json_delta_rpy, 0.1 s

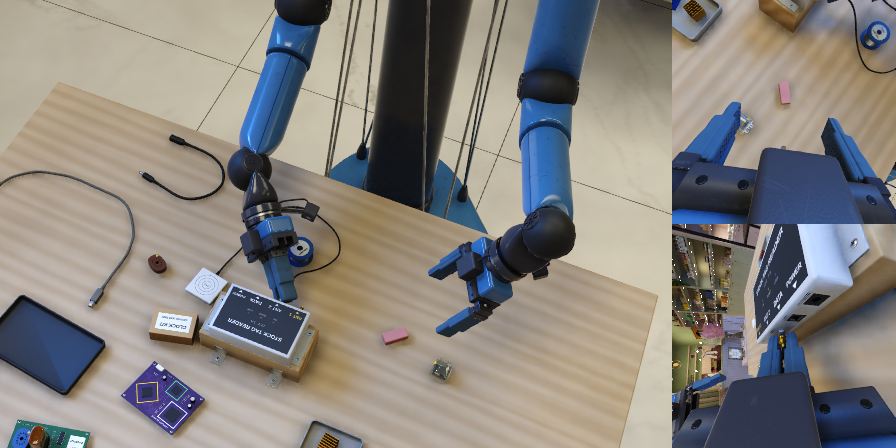R 565 -137 59, 81 47 -35, -9 -49 -86, 8. L 557 116 125, 15 -56 -82, -97 -25 -1, 94. Base. Camera 1398 35 1495, -57 -7 -82, -19 98 5

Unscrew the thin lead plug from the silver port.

{"right": {"position": {"x": 0.1, "y": 0.3, "z": -0.5}, "rotation": {"roll": -3.9, "pitch": 0.6, "yaw": 0.0}, "grip": 0.07}}
